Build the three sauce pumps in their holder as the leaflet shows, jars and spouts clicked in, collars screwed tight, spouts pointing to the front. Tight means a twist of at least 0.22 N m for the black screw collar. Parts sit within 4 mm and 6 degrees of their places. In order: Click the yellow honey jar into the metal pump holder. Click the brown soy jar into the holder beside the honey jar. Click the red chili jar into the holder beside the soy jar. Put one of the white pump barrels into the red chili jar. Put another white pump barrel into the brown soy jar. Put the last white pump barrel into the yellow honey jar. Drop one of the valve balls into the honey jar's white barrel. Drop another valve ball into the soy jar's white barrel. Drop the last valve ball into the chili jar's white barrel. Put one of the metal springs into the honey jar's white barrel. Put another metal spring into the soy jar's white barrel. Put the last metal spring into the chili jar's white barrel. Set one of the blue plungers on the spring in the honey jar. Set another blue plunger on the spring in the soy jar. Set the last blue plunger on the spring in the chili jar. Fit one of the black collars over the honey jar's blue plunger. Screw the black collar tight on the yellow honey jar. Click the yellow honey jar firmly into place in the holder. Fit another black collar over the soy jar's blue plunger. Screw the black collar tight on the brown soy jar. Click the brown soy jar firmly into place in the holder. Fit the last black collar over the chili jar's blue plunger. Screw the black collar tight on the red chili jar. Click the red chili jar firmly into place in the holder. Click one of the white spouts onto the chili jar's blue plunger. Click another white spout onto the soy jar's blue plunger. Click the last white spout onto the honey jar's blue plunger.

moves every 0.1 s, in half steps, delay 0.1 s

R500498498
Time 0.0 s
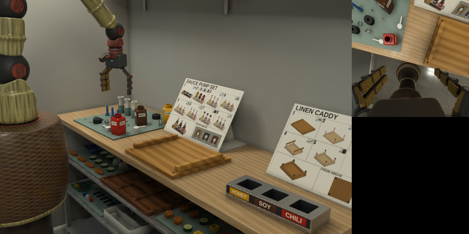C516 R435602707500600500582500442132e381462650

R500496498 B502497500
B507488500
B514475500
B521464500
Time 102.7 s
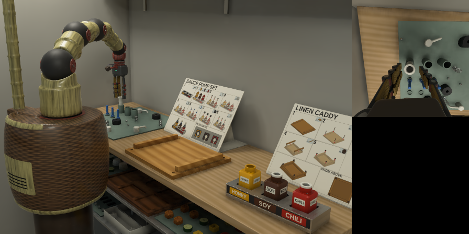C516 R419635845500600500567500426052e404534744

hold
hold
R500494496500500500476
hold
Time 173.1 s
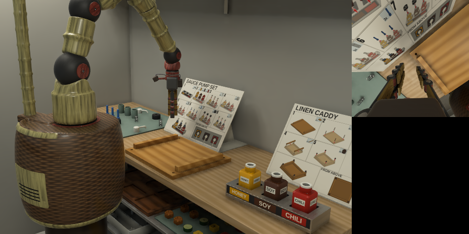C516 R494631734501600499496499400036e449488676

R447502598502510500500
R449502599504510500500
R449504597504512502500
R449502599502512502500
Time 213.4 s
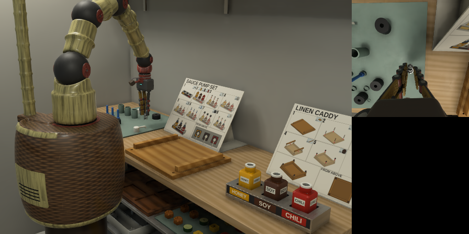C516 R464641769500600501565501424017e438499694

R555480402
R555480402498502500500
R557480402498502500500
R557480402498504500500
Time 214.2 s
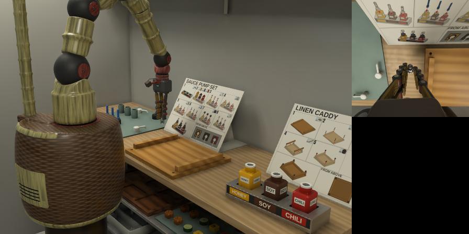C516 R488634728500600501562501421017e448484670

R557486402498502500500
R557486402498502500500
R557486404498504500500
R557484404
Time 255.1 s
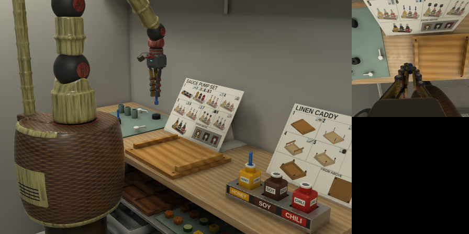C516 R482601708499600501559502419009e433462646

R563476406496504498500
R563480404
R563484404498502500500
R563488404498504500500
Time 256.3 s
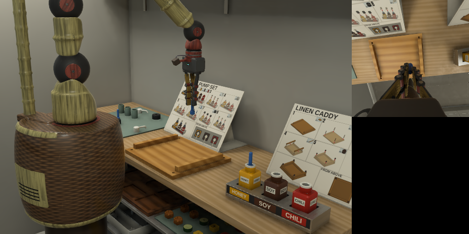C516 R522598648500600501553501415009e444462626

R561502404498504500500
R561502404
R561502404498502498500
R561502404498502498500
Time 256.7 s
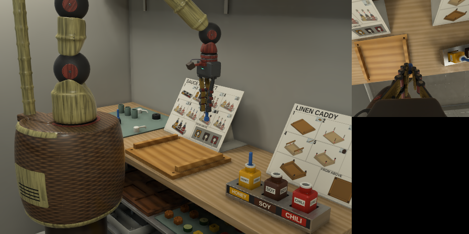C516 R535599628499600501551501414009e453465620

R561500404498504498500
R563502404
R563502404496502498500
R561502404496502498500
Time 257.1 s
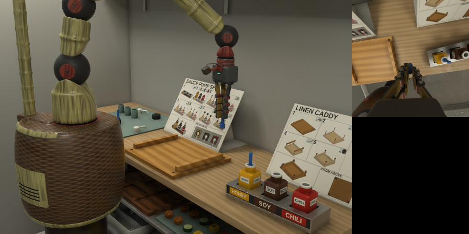C516 R548600608499600501550501413009e463470612

R561500404498504498500
R561502404
R561502404498504498500
R561502404
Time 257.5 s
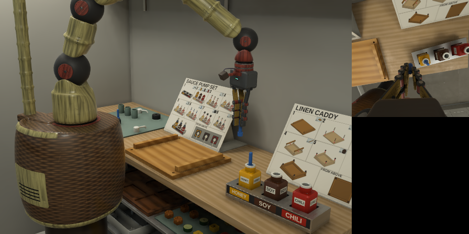C516 R561601588500600501547501412009e474476603

R561502404498502498500
R561502404498502500500
R559502404498504500500
R559502406498504498500
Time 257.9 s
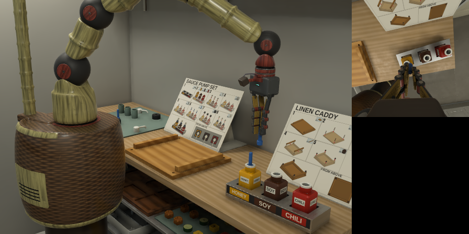C516 R575602567499600501546501411009e484487593

R550520419
R534554444
R516572473
R505564490
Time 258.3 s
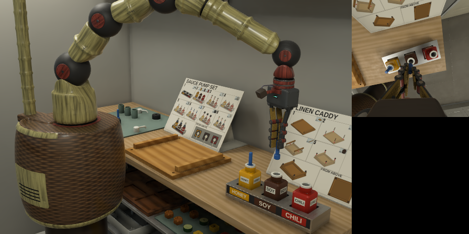C516 R583612555499600501545501411009e493499586

R498538500
R494514502
R496500502
hold
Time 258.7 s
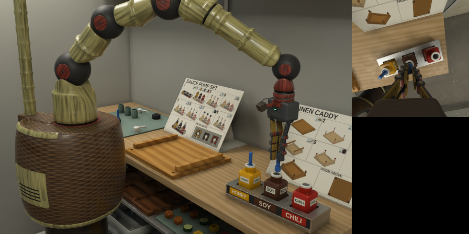C516 R583617555500600500545500411009e494501586

hold
hold
hold
R494496502
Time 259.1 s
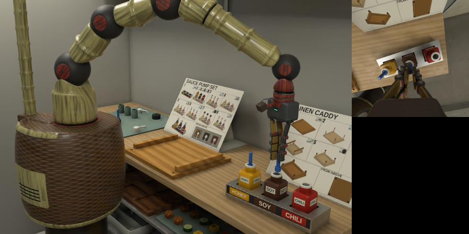C516 R583617555500600500545500411009e494501586

hold
hold
hold
R496504500
R494510502
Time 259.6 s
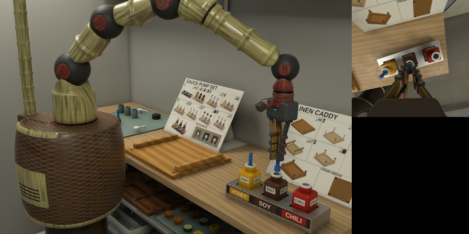C516 R583617555500600500545500411009e494501586

R494510502500486500500
R496502500500470500500
R498498500500462500500
R498498500500462500500
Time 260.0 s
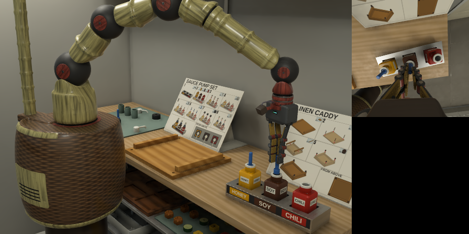C516 R583620555500600500557500418009e494502586

R498500500500462500500
R496502500500462500500
R496502500502462498500
R496500500502466498500
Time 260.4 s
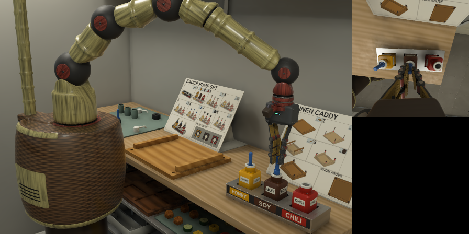C516 R583620555500600500577500437009e494502585

R496498498500478500500
hold
hold
hold
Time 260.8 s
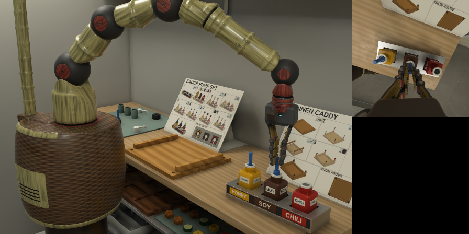C516 R583621555500600500585500448009e494502585

R498502500
R496508500
R496512500
R496510500
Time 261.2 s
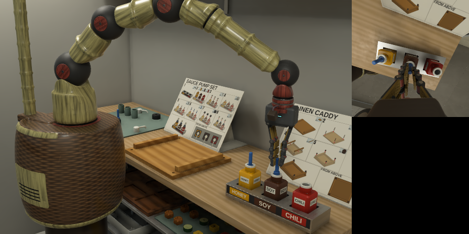C516 R583622555500600500585500448009e495504585

hold
hold
hold
hold
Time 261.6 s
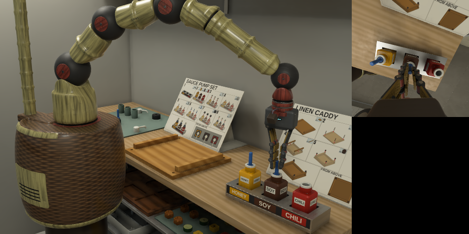C516 R583624555500600500585500447009e495504585

R498498500
hold
R498496500500500500519
R496494500
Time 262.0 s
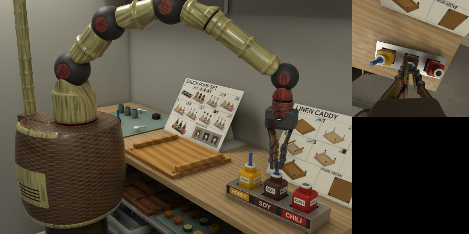C516 R583624555500600500585500447009e495504585

hold
hold
hold
hold
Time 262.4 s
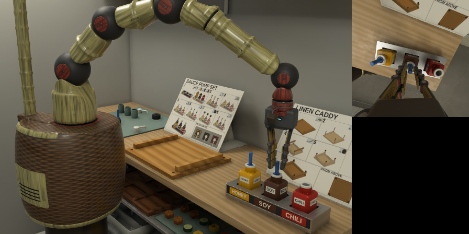C516 R583624555500600500585500447028e495504585

hold
hold
R496482502
R494454504
R482434521
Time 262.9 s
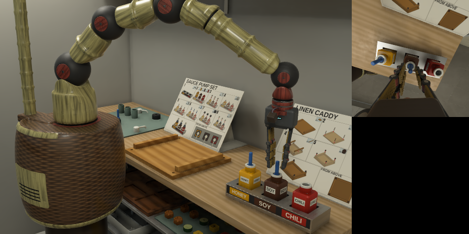C516 R583620555500600500585500447028e494502586

R464432550500502498500
R448446576
R439466592500504500500
R437482596
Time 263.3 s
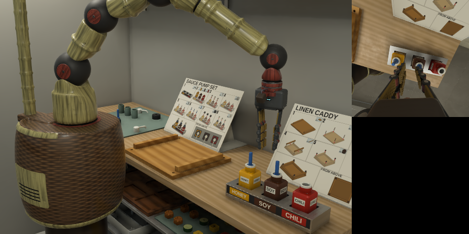C516 R573609570501600499584499446028e484488594

R437490594502502502500
R435488594502504502500
R435486594
R433486595502502502500
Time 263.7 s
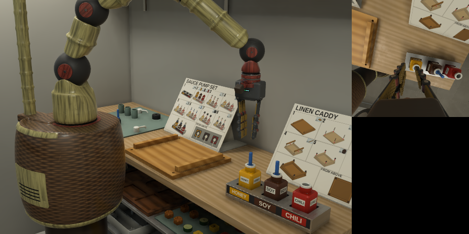C516 R560608590501600499583499444028e474478604

R435486596502502502500
R435488596502504502500
R437490596
R435494596502504502500
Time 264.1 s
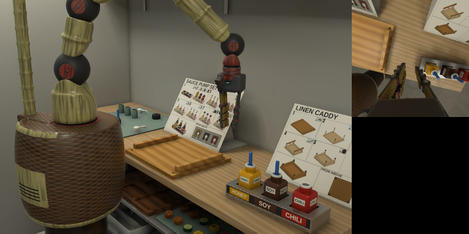C516 R547606611500600500582499442028e465471613

R435496596
R435500596502502500500
R435504596502502500500
R435506596502504502500
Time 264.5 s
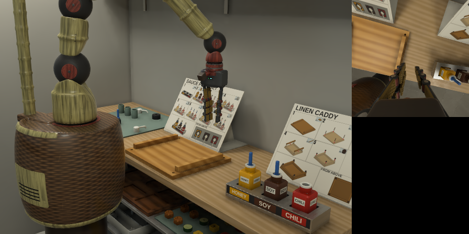C516 R534606631501600499581499441028e456467622

R437508596
R437510596502502500500
R437508596502504500500
R435508596
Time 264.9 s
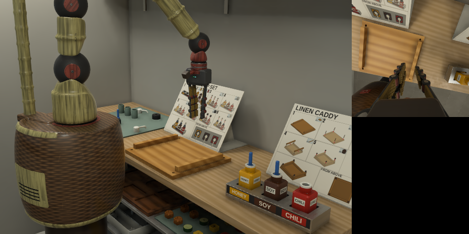C516 R521609651501600499579499439028e450465629

R435508596502502502500
R437508596502502500500
R437510596502504500500
R435510596
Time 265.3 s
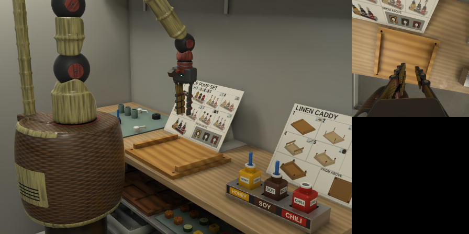C516 R507611672501600499578499437028e445465637

R437510596502502502500
R437508596502502502500
R439510596504504502500
R439508598504504500500
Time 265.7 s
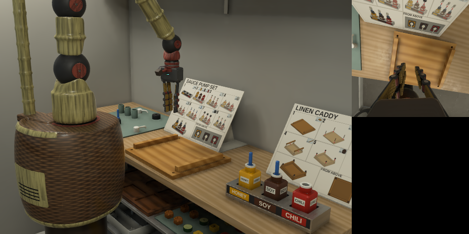C516 R494614692500600499576499435028e441467646

R437508596
R437508596502502500500
R439510596502504502500
R439510598
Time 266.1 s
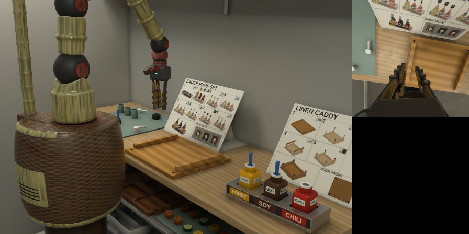C516 R481616712501600499575499433028e438469656

R439510598504502502500
R439510596504502500500
R439510594502504500500
R439508596
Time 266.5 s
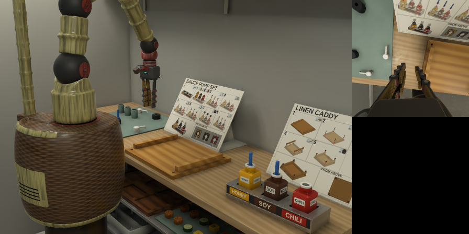C516 R467619733501600499573499432028e434474668

R439508596502502502500
R439508596504504502500
R439510596
R441510596502502500500
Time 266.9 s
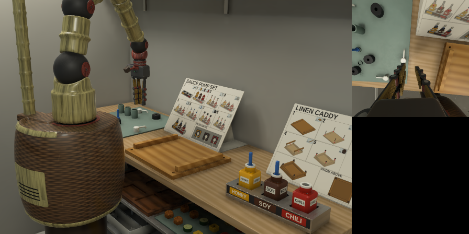C516 R454621753500600499572499430028e429480681

R439510596502502500500
R439510596502504500500
R439508594
R439508594504502502500
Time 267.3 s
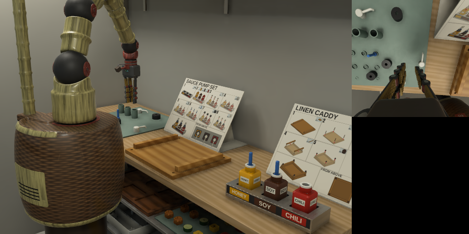C516 R441624774501600499570498429028e424489693

R439508594504504502500
R439510594
R439508594502502500500
R441514590502502500500
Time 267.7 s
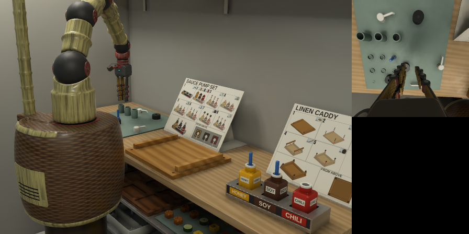C516 R428627794500600499569499427028e417501706

R446522584502504500500
R462536559
R482544527
R498538502
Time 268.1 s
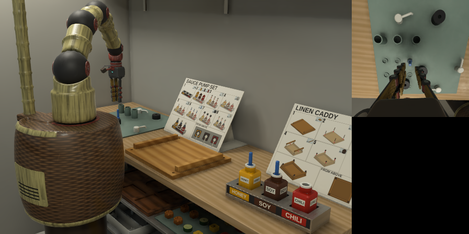C516 R419634808501600498567498426028e413515715

hold
hold
hold
R500498498
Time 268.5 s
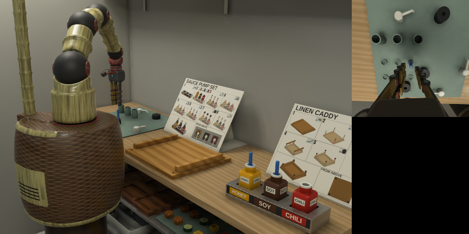C516 R419636807500600500567499426028e413516715

hold
hold
R504496494
hold
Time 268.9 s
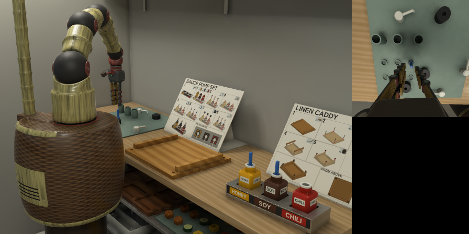C516 R420637808500600500567499426028e414516715

hold
hold
hold
R498514494
R499532492
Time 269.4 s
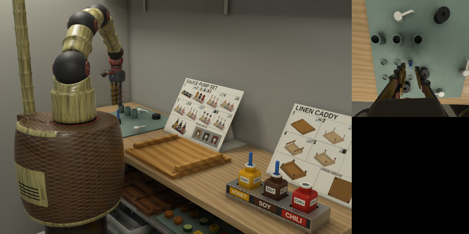C516 R420637807500600500567500426028e414516715

R499544492
R500540496
R500532496
R500520496
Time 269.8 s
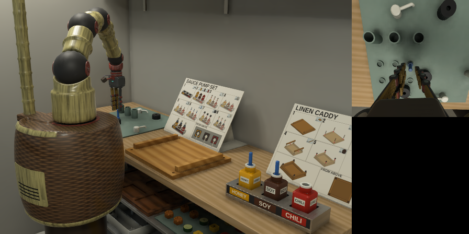C516 R420646807500600499567499426028e414522717

R500508494
hold
hold
hold
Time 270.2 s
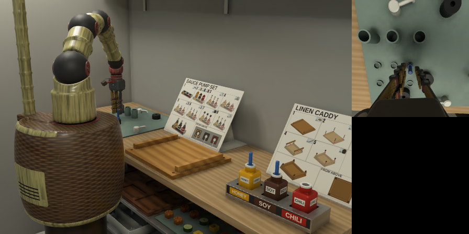C516 R420649807500600500567500426028e414522717

hold
R500496498
R500496498502500500480
hold
hold
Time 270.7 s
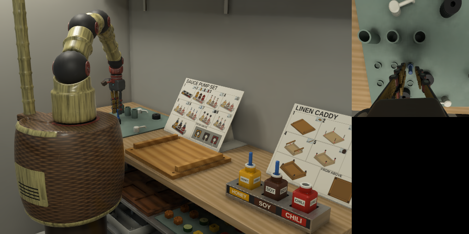C516 R420649807500600500567500426028e414522717

hold
hold
hold
hold
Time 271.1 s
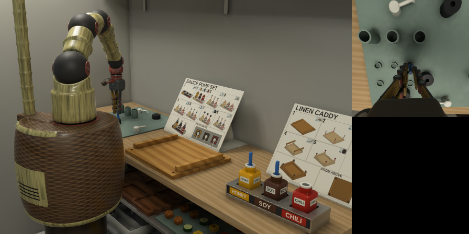C516 R420649807500600500567500426010e414522717

hold
R500496496500500500497
hold
R500480496
R502454494
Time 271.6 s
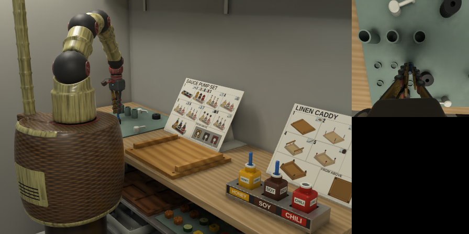C516 R420649807500600500567500426009e414522717

R516434477
R536432450
R553446426500502502500
R564466414
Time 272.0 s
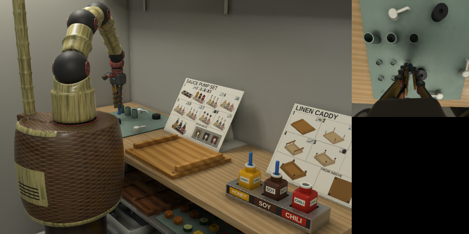C516 R424637800500600501567500426009e417507709

R569482409498504500500
R569488411
R567488411498502500500
R567488409498502500500
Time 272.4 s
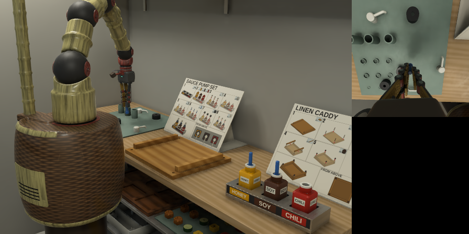C516 R439633782500600501565501424009e424496699

R569486409498504500500
R569486407
R569486409498502498500
R569488409498502498500
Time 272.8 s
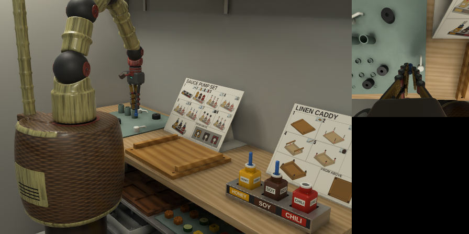C516 R453631763499600501564501423009e431488688

R569486409498504500500
R567486409
R569486409498502500500
R569488409498502498500
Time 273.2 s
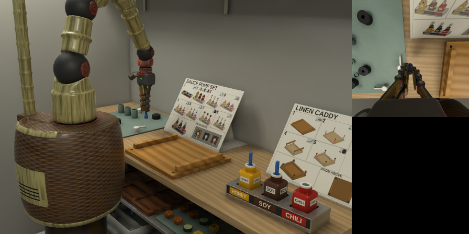C516 R467629744499600501562501422009e438482677

R569488409498504498500
R567488409
R569486411500502500500
R569488411498502500500
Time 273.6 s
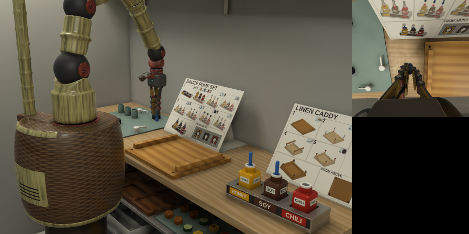C516 R482627725500600501561501421009e444478666

R569488409498504498500
R569488409498504498500
R569486409
R569486411498502500500
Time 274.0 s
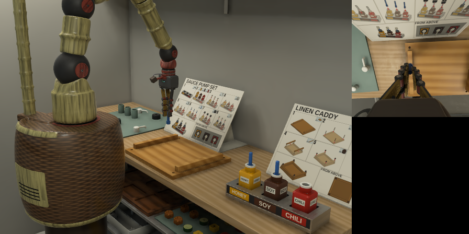C516 R496625706500600501559501419009e450475656

R569488409
R569488409498504498500
R569488411
R569488411
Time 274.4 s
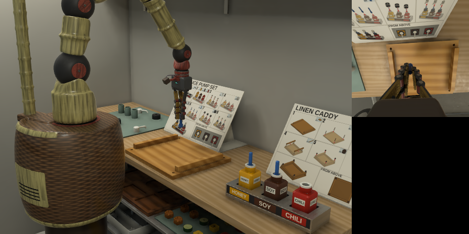C516 R511623687500600501557501418009e456474647

R569488411498502500500
R569488411498504500500
R569488411
R567486411498502498500
